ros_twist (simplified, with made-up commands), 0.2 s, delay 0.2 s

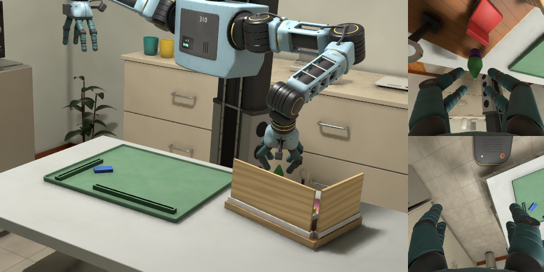R 432 -195 295, 0 0 -100, 0 100 0, 112, tips 19 -66 131, 19 66 131, -19 66 131, -19 -66 131. L 218 494 85, -37 -32 -87, 64 -77 1, 40, tips 18 27 131, 19 -28 131, -19 -24 130, -19 24 131. Base. Camera 1240 1401 577, -61 -73 -31, -78 63 6

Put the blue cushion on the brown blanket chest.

right_twist: {linear: {x: -0.002, y: 0.000, z: 0.001}, angular: {x: 0.00, y: 0.00, z: 0.00}}
right_gripper: {position: 0.112}
right_thumb: {thumb_x: 0.000, thumb_y: 0.000, thumb_z: 0.000}
right_index: {index_x: 0.000, index_y: 0.000, index_z: 0.000}
right_middle: {middle_x: 0.000, middle_y: 0.000, middle_z: 0.000}
right_ring: {ring_x: 0.000, ring_y: 0.000, ring_z: 0.000}
left_twist: {linear: {x: 0.148, y: -0.162, z: 0.029}, angular: {x: 0.10, y: -0.16, z: -0.43}}
left_gripper: {position: 0.037}
left_thumb: {thumb_x: 0.000, thumb_y: 0.000, thumb_z: 0.000}
left_index: {index_x: 0.000, index_y: 0.000, index_z: 0.000}
left_middle: {middle_x: 0.000, middle_y: -0.005, middle_z: 0.001}
left_ring: {ring_x: 0.000, ring_y: 0.000, ring_z: 0.000}
cmd_vel: {linear: {x: 0.000, y: 0.000}, angular: {z: 0.00}}
